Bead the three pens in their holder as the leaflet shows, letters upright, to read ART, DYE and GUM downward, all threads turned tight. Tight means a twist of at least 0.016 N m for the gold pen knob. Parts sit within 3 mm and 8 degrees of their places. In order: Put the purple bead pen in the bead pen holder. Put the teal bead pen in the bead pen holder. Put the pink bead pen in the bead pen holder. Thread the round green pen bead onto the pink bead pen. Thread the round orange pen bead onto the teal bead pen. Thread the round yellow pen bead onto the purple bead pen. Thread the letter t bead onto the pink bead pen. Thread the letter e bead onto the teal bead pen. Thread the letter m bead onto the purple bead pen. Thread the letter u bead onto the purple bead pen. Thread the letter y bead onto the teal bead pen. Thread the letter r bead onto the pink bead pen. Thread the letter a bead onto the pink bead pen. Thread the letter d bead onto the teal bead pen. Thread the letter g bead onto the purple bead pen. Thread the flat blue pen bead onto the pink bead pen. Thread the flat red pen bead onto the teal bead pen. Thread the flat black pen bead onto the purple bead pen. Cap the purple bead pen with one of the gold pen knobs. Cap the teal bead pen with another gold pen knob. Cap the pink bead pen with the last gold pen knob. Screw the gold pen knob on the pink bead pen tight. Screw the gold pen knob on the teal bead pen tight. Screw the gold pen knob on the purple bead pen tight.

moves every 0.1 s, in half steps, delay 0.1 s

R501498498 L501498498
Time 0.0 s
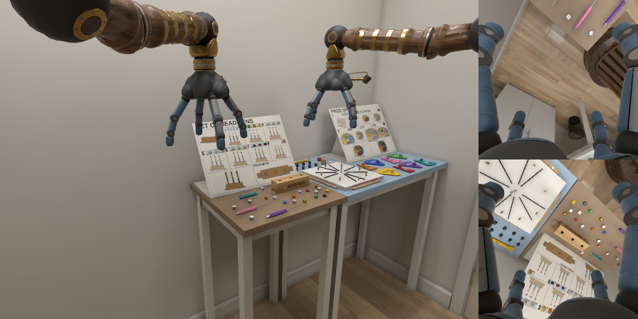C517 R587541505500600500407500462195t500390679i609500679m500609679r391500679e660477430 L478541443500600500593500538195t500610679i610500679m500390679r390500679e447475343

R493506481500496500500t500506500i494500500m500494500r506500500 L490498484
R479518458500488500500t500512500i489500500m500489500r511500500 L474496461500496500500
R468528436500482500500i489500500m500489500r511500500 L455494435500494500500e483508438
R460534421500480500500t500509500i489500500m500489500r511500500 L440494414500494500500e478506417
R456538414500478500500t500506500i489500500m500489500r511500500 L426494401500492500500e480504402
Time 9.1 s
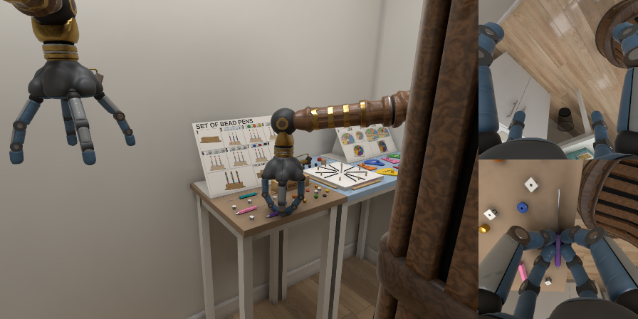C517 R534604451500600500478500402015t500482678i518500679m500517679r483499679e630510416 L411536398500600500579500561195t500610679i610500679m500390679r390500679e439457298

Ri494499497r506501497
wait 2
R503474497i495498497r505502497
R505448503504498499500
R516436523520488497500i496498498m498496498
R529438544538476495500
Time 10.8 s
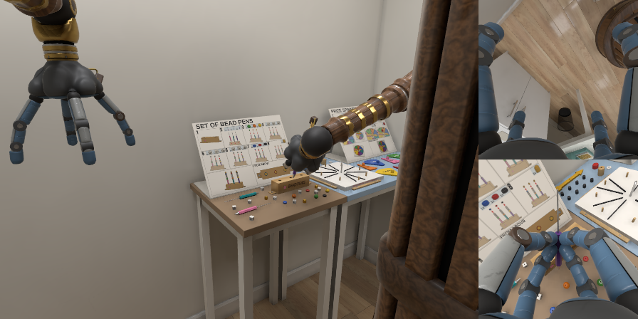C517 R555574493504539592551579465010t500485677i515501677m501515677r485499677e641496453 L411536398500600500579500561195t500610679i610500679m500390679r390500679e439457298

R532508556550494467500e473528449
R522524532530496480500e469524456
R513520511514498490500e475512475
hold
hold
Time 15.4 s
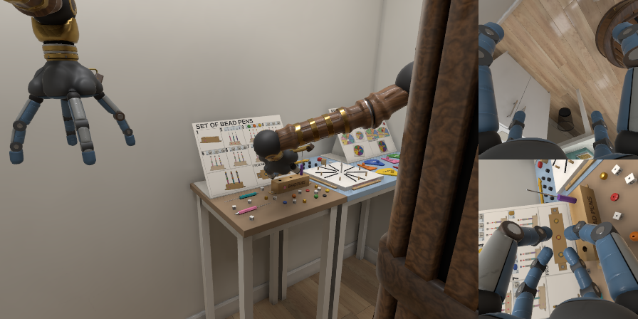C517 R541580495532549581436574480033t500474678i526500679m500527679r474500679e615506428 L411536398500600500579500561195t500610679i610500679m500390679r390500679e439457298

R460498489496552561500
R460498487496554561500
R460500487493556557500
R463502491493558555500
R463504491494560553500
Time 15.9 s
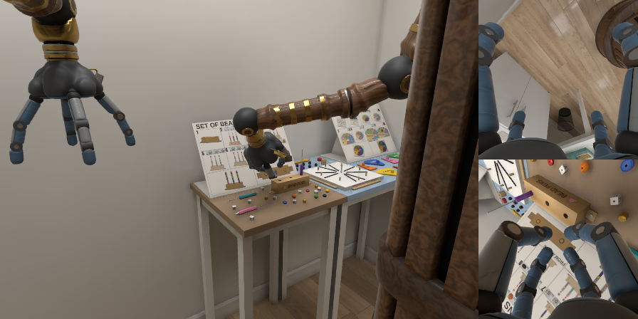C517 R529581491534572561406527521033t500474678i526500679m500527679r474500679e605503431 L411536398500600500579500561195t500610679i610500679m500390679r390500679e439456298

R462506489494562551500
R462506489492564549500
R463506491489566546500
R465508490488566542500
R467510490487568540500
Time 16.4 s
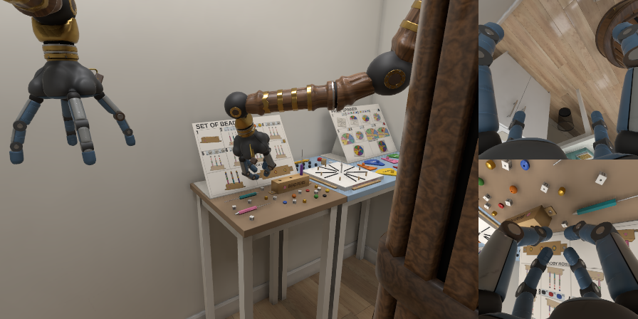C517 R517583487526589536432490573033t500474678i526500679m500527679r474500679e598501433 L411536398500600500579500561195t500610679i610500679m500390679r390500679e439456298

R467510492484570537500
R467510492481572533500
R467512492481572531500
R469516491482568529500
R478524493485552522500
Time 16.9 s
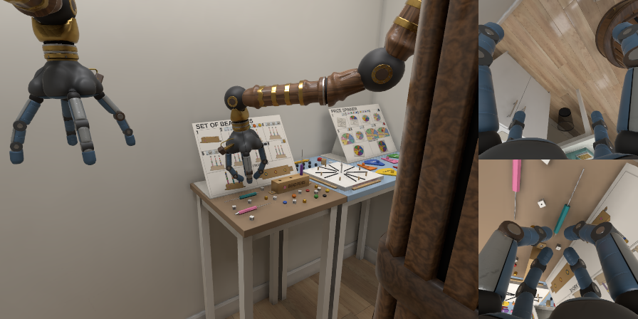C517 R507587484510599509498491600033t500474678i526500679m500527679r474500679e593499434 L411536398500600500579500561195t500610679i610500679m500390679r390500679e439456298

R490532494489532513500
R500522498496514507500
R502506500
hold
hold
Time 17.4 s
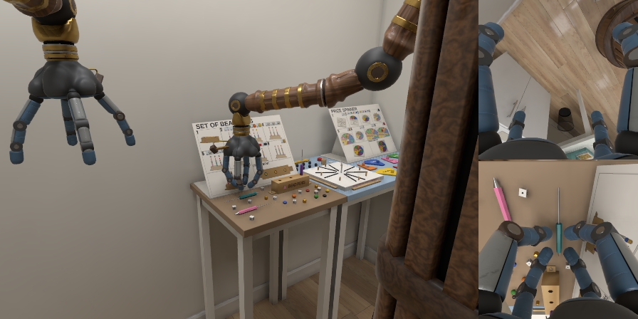C517 R502593482500600500527500596033t500474678i526500679m500527679r474500679e592498434 L411536398500600500579500561195t500610679i610500679m500390679r390500679e439456298

hold
hold
R504520499
R504540501500498500500
R502540501
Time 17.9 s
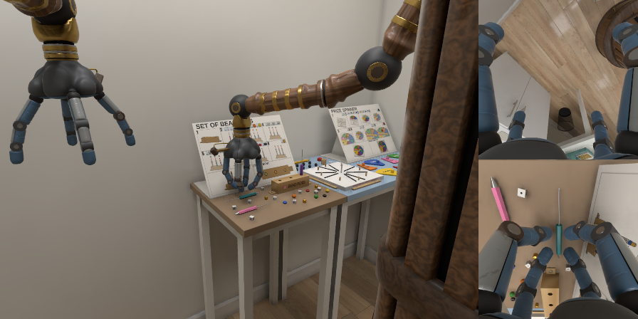C517 R503596482500600500526500597033t500474678i526500679m500527679r474500679e592498434 L411536398500600500579500561195t500610679i610500679m500390679r390500679e439456298

R500528500
R503524497
R504520499
R504510499
hold
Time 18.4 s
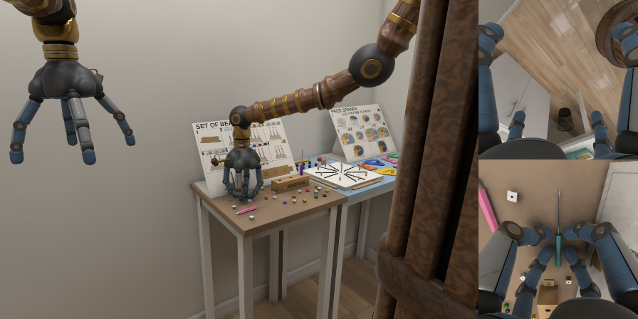C517 R503604483500600500525500597033t500474678i526500678m500526679r474500679e588496436 L411536398500600500579500561195t500610679i610500679m500390679r390500679e439456298

Rt500504500i496500500m500495500r505500500
hold
Rt500504500i496500500r505500500
Rt500504500i495500500m500495500r505500500
Rt500504500m500495500r505500500
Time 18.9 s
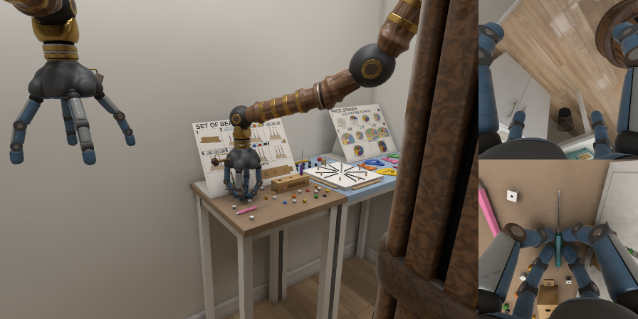C517 R503604483500600500525500597025t500478678i523500679m500522679r478500679e588496436 L411536398500600500579500561195t500610679i610500679m500390679r390500679e439456298

Rt500504500i495500500m500495500r505500500
Rt500504500i495500500m500495500r505500500
Rt500504500i495500500m499500500r501500500
Rt500501499i498500498m500497498r503500498
Rt500503498i494500496m500492496r508500496
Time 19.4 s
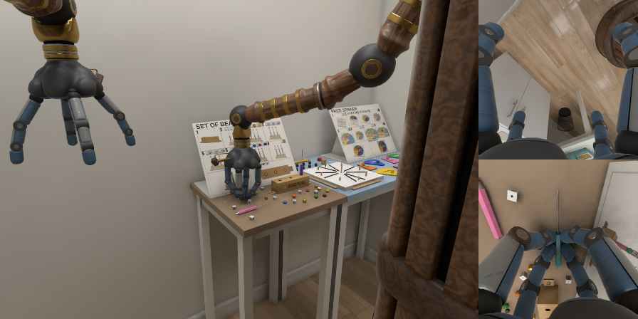C517 R503604483500600500525500597016t500483679i518500680m500518680r482500680e588496436 L411536398500600500579500561195t500610679i610500679m500390679r390500679e439456298

Rt500503497i493500495m500491495r509500495
Rm499492496r508501496
Ri495499498m498494497r506502497
hold
Rt500503499i496498499
R501486498e502498508
R501462498r506503497
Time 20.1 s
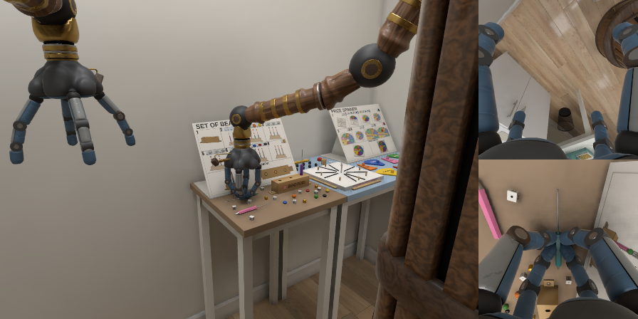C517 R503604483500600500525500597012t500483677i516501678m501516678r485499678e588496436 L411536398500600500579500561195t500610679i610500679m500390679r390500679e439456298

R507448502502482500500i497498498
R515452502501452496500
R520464505502430493500m497496498
R520474507502422493500
R522482507502420491500
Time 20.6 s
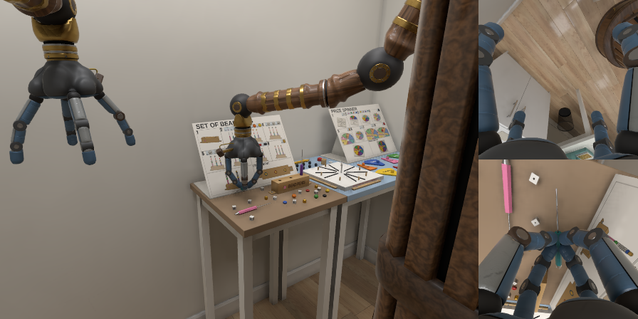C517 R505593483502600502494498600010t500484677i515500677m501514677r486499678e594498436 L411536398500600500579500561195t500610679i610500679m500390679r390500679e439457298

R522484507503418489500i497497498
R522484505503418489500
R524484504501420487500t500502499
R524482504501422485500r504503498
R522482507502422485500e512496516
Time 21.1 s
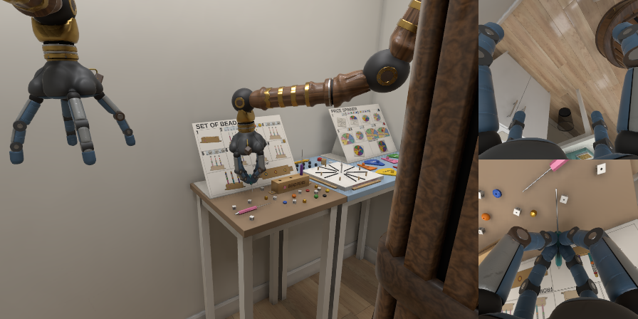C517 R510589485508599508426500567010t500484677i515500677m501514677r486499678e599500437 L411536398500600500579500561195t500610679i610500679m500390679r390500679e439457298

R524482506502420483500m496496498
R524482506503422479500
R526484504503424477500
R526482506502424475500
R529482507503424470500
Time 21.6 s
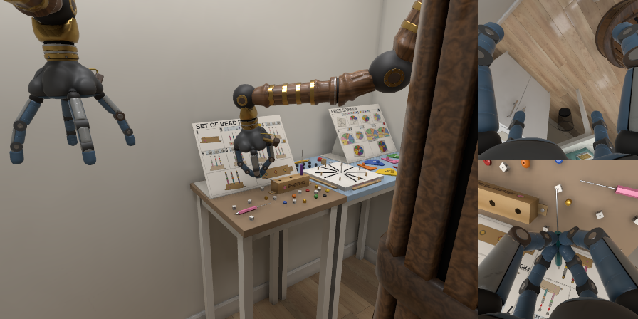C517 R517584488515597519401516498010t500485677i515500677m501514677r486499678e604500439 L411536398500600500579500561195t500610679i610500679m500390679r390500679e439456298

R527482508504426468500
R529484507504428464500i497496498r505504497e507492521
R531484507505428460500e506492523
R533484508506432457500e507492521
R535484508509434454500e507492519
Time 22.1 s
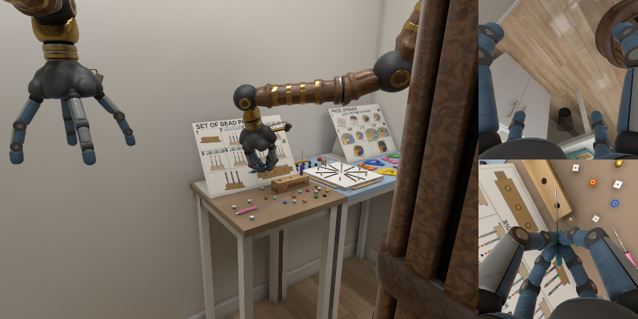C517 R524580491525590537436544437010t500484677i515500677m501514677r486499677e607500442 L411536398500600500579500561195t500610679i610500679m500390679r390500679e439457298

R537486507511436452500
R539488507514440449500
R544488510522444445500
R546488511528448446500
R550490510537450450500
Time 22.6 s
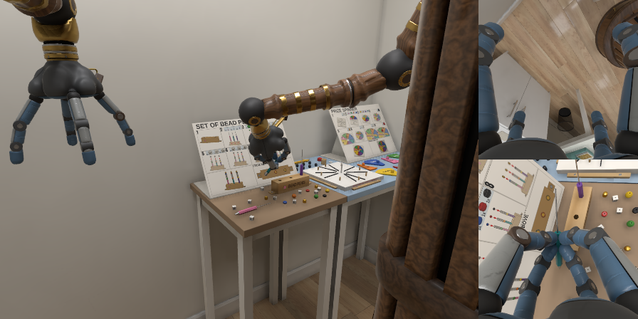C517 R534575494533568565507567426010t500484677i515499677m501514677r486499677e612498446 L411536398500600500579500561195t500610679i610500679m500390679r390500679e439456298

R550492512544452454500e516490525
R552496512552456458500
R551498514557458463500e510498506
R544508510551464473500e513514478
R530522505537474483500e508524459
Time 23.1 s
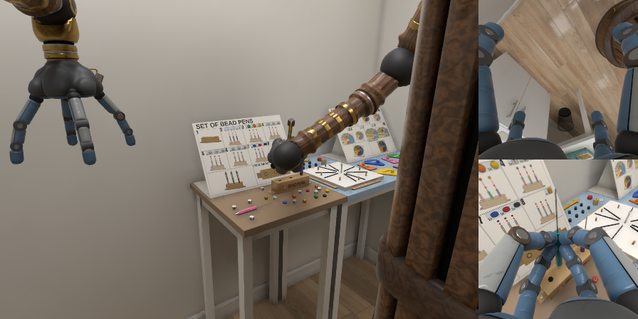C517 R547572499516520597562574475010t500484677i515499677m501514677r486499677e618497452 L411536398500600500579500561195t500610679i610500679m500390679r390500679e439457298

R518524500522486490500e499520461
R508512498509494496500e495510481
Re499500494 L502498500
hold
hold
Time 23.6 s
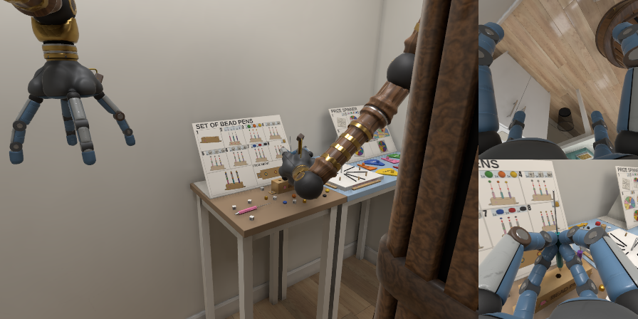C517 R550575500503499600571571499010t500485677i516499677m501515678r486499677e619500445 L411536398500600500579500561195t500610679i610500679m500390679r390500679e439457298

hold
hold
hold
R504516499504500507500
R504532499506500515500
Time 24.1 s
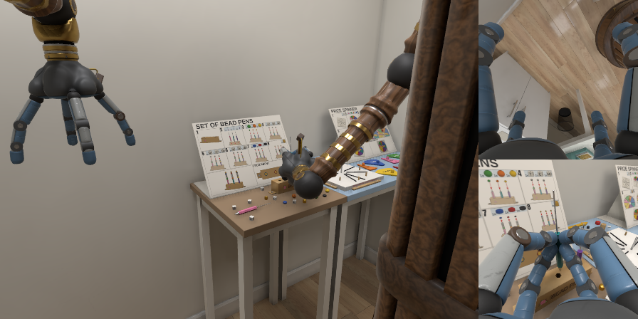C517 R550576501503499600570571498010t500485677i516499677m501515678r486499677e619500445 L411536398500600500579500561195t500610679i610500679m500390679r390500679e439457298

R503530497505500511500
R503520497
R504514499i496498499m495496498r504504498
R504514499
R502514500
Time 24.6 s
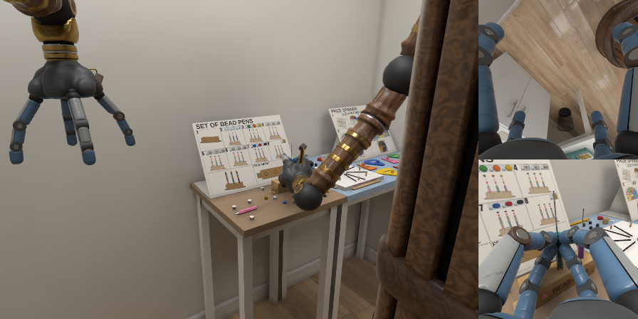C517 R551582500503496600566576500010t500485677i516499678m501515678r486499678e613503437 L411536398500600500579500561195t500610679i610500679m500390679r390500679e439456298

R501514498
hold
R502502500
hold
hold
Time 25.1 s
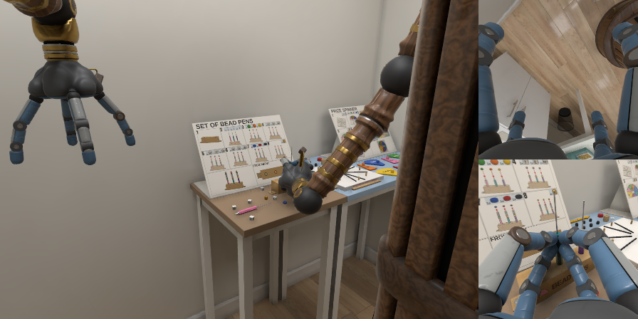C517 R551585500503497600566575500010t500485677i515499678m501515678r486500678e610503435 L411536398500600500579500561195t500610679i610500679m500390679r390500679e439457298

Ri498499498m497496498r503503498
R504498499500500502500t500500499i499500499m499499499r501501499
Rt500499500i501500500m500501500r499500500
R501498498t500498500i501500500m500502500r498500500
Rt500498500i502500500m500502500r498500500
Rt500497500i503500500m500503500r497500500
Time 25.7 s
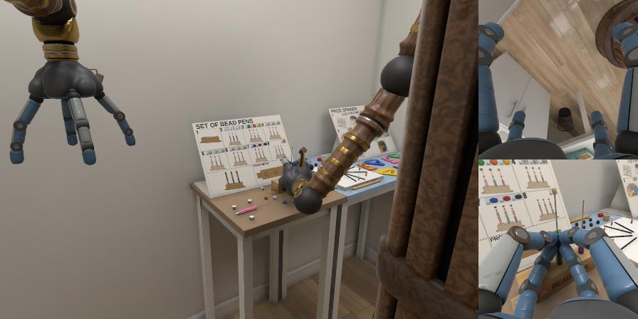C517 R551585500503497600565576500012t500484677i516499678m501516678r485499678e610503435 L411536398500600500579500561195t500610679i610500679m500390679r390500679e439457298

Rt500496501i505500501m500505501r495500501
Rt500496502i505500501m499505501r495500501
R503496495r495501501
R501486477r495501501
R493476456498500507500t500497500i503500500m500503500r495501501
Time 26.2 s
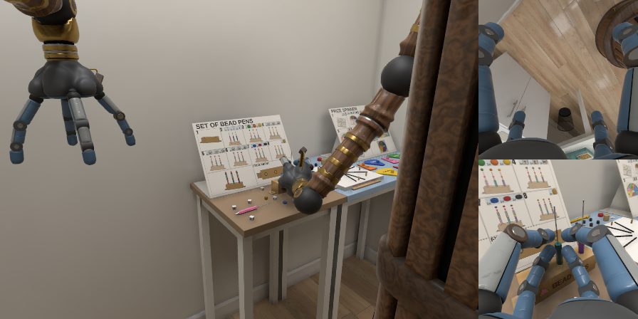C517 R551585500503497600565576500022t500479678i521499679m500521679r480499678e610503435 L411536398500600500579500561195t500610679i610500679m500390679r390500679e439457298

R470474444488502534500t500495500i505501500m500505500r495500500
R445476437476504560500r496500500
R433482436463508567500
R431488437453512561500
R434494442443516551500t500499500
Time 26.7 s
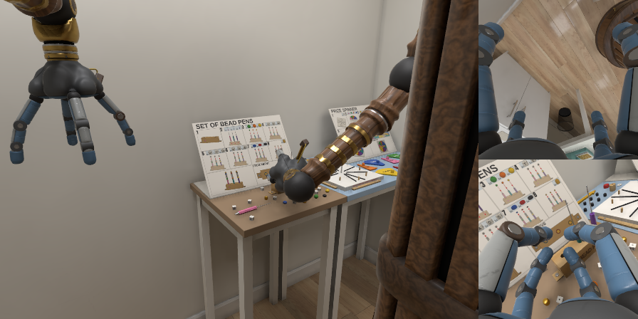C517 R540580485504517598533593482032t500474679i526500679m500526679r474500679e617504435 L411536398500600500579500561195t500610679i610500679m500390679r390500679e439457298

R440500447436516542500
R442504450430516534500
R448508455426516526500
R451512461424516519500
R456516465425514514500
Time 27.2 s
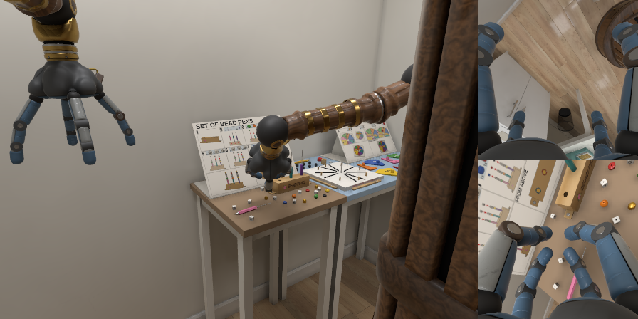C517 R522582470504573569492569428034t500473679i527500679m500527679r473500679e621507430 L411536398500600500579500561195t500610679i610500679m500390679r390500679e439457298

R461518468426510510500
R465518474428508507500
R470524479440504507500
R482534484458502504500
R493530489476502502500
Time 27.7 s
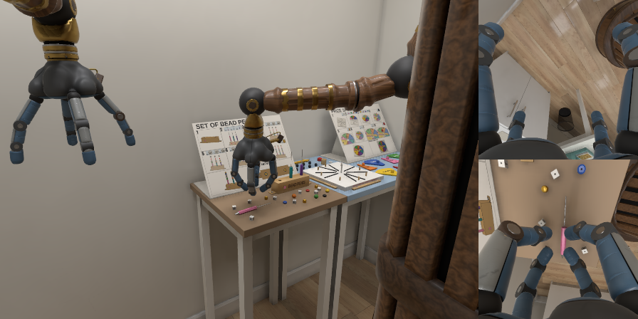C517 R511589460501599511479511403034t500473679i527500679m500527679r473500679e613503436 L411536398500600500579500561195t500610679i610500679m500390679r390500679e439457298

R501514494
hold
hold
hold
hold
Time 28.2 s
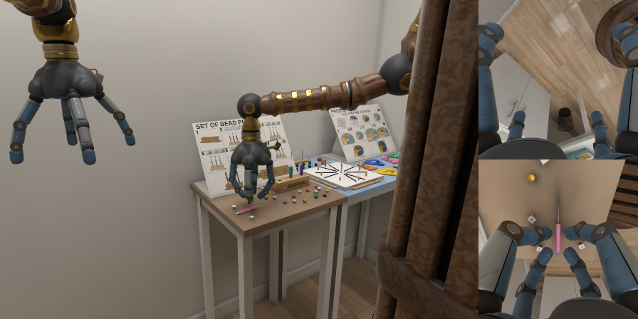C517 R509593458500600500478500402034t500473679i527500679m500527679r473500679e610502438 L411536398500600500579500561195t500610679i610500679m500390679r390500679e439456298

hold
R504500501
hold
hold
R504502499
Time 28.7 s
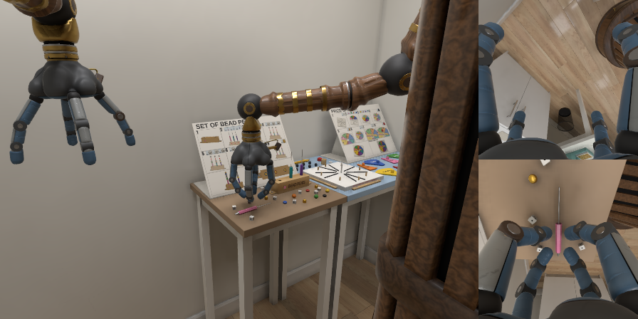C517 R510593458500600500478500402034t500473679i527500679m500527679r473500679e610502438 L411536398500600500579500561195t500610679i610500679m500390679r390500679e439457298

R504520499
R504538499499500502500
R504538499
R504530499
R502524500
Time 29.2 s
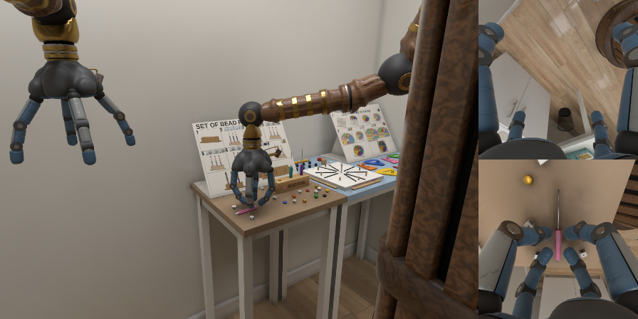C517 R510600458500600499479499402034t500473679i527500679m500527679r473500679e609502438 L411536398500600500579500561195t500610679i610500679m500390679r390500679e439457298

R501520498
R504510499
hold
Rt500504500i496500500m500495500r504500500
hold
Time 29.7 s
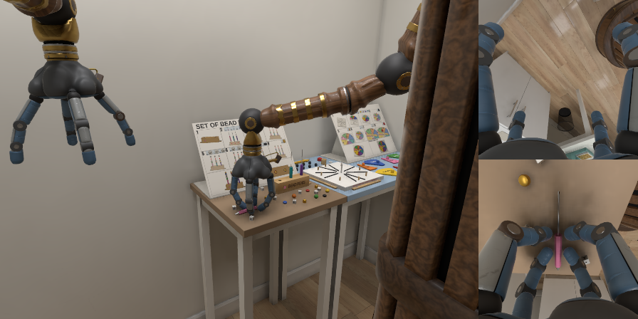C517 R510604458499600500478500402033t500473678i526500678m500527679r473500679e608501438 L411536398500600500579500561195t500610679i610500679m500390679r390500679e439456298

Ri496500500r505500500
Rt500504500i496500500m500495500r505500500
Rt500504500i496500500m500495500r505500500
Ri496500500m500495500r505500500
Rt500504500i495500500m500495500r505500500
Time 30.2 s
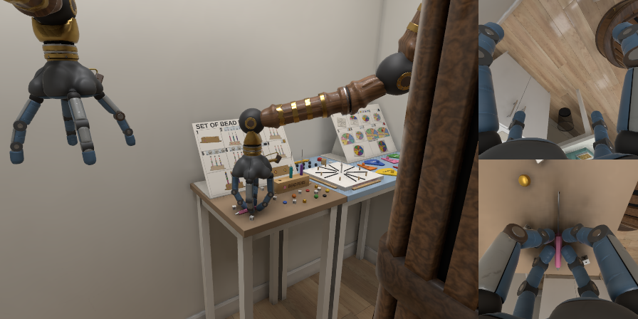C517 R510604458499600500478499402021t500479678i521500679m500520679r480500679e608501438 L411536398500600500579500561195t500610679i610500679m500390679r390500679e439457298

Rt500504500i495500500m500499500r502500500
Rt500504500i495500500r499500500
R504502499t500501499i497500498m500496498r504500498
Rt500503497i493499496m500490495r510500495
hold
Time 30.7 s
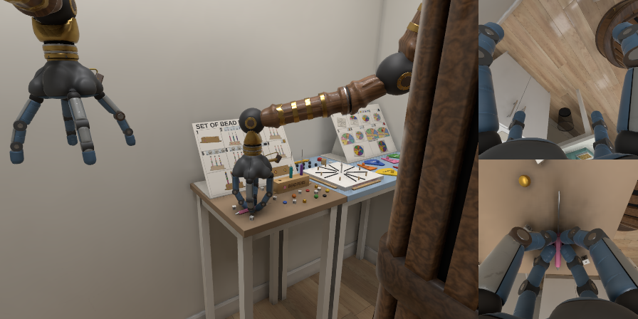C517 R510604458499600500478500402015t500483679i517501679m500517679r482500679e608501438 L411536398500600500579500561195t500610679i610500679m500390679r390500679e439457298

Ri494499497m499493496r508501496
Rm498495497r506502497
hold
Ri495498497
hold
R504486499
R504462499
R510444506512494497500m497496498r504503498e516502506
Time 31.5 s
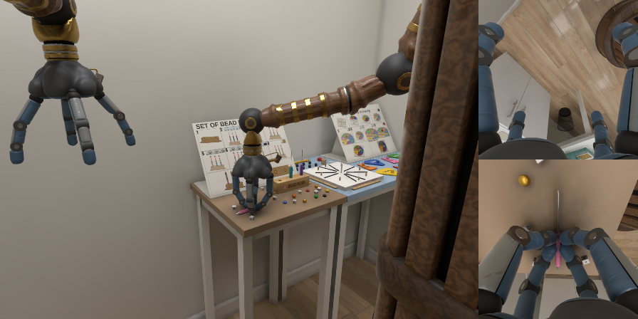C517 R510603458500600500478500402010t500484677i515500677m501514677r486499677e608502438 L411536398500600500579500561195t500610679i610500679m500390679r390500679e439457298

R523436519532480494500e528506497
R534438531550470492500e538512487
R540444537561464487500
R543450543566462482500
R546454544568462477500i497498498
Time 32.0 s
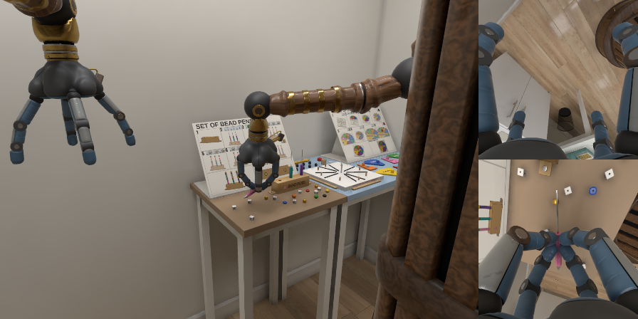C517 R516587466501595532499532405010t500484677i515500677m501514677r486499677e618505435 L411536398500600500579500561195t500610679i610500679m500390679r390500679e439457298

R546462546569466473500
R547468548570470468500
R544474547569472462500
R544478547569476460500
R545484549568482459500m496496499
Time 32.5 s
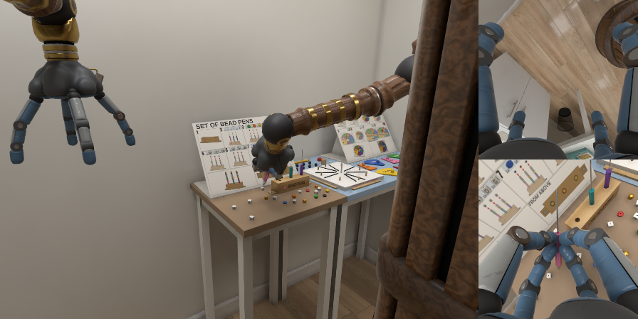C517 R528576480503557582539575447010t500484677i515500677m501514677r486499677e622502443 L411536398500600500579500561195t500610679i610500679m500390679r390500679e439457298

R545490549568488457500
R539500542559494463500m496496498
R527516526539496474500i497497499
R515520513521498486500
R509510504r505503497
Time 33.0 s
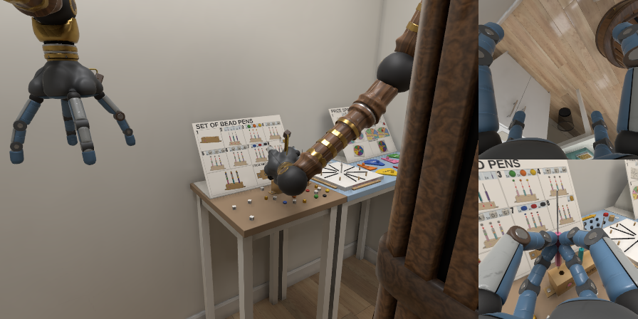C517 R538574493503504600569572495010t500484677i515500677m501514678r486499678e610500442 L411536398500600500579500561195t500610679i610500679m500390679r390500679e439457298

hold
hold
hold
hold
hold
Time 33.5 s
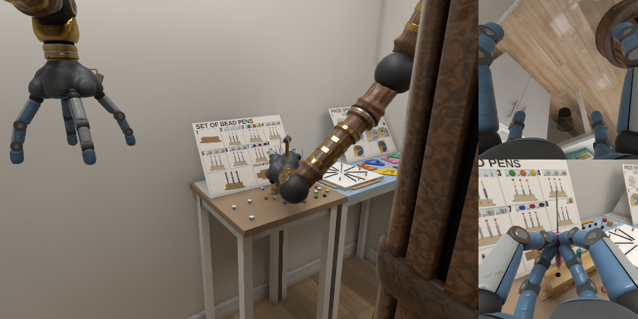C517 R539575493503500600570571497010t500484677i515500677m501514677r486499677e608501440 L411536398500600500579500561195t500610679i610500679m500390679r390500679e439457298

Rt500502499
hold
Rm496496498
Rr505504497
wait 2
R502514500
R502528500501500504500
R503528497
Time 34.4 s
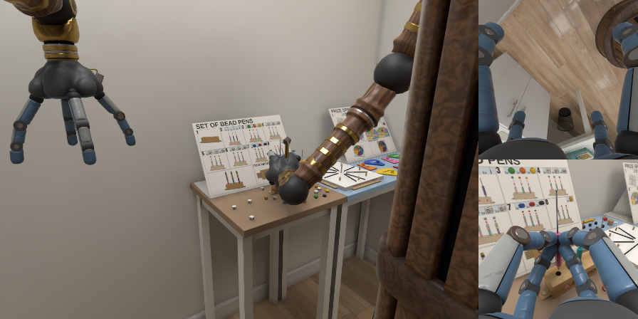C517 R539578494503500600570571497010t500484677i514500677m501514678r485499677e607501439 L411536398500600500579500561195t500610679i610500679m500390679r390500679e439457298

R503518497
R503514497498500500500
R504514499
R504514499
R502514500
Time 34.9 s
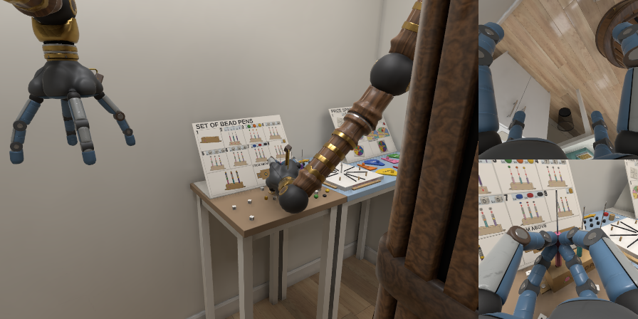C517 R539583494503500600569572497010t500484677i514500677m501514678r485499677e602502433 L411536398500600500579500561195t500610679i610500679m500390679r390500679e439457298

R500518498
R501520498
R503512497i497497498
hold
hold
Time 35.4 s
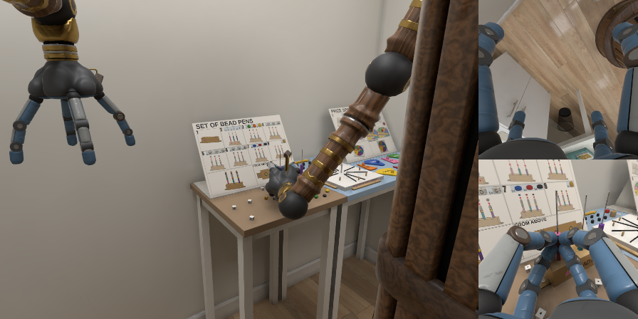C517 R539587493503500600569572498010t500484677i514500677m501514678r485499677e596502428 L411536398500600500579500561195t500610679i610500679m500390679r390500679e439457298

Ri498498499m497497498r504503498
Rt500501500i499499500m499499500r501501500
Rt500499500i501500500m500501500r499500500
Rt500498500m500502500r498500500
Rt500497500i502500500m500502500r498500500
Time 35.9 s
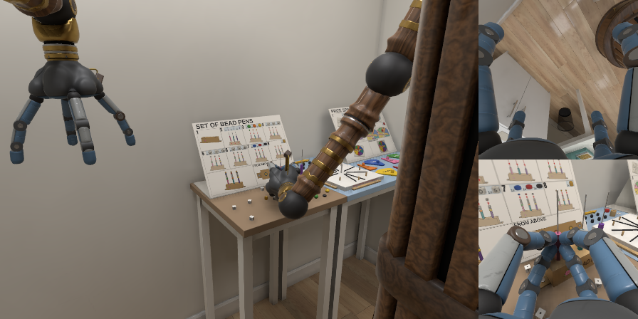C517 R539587493503501600569572497011t500484677i515500677m501515678r485499678e597502428 L411536398500600500579500561195t500610679i610500679m500390679r390500679e439457298

Rt500497500i503500500m500503500r497500500
Rt500497500i504500500m500505500r496500500
Rt500497501i505500501m499506501r495501501
R503496495
R501488477t500498501i503500501r497501501
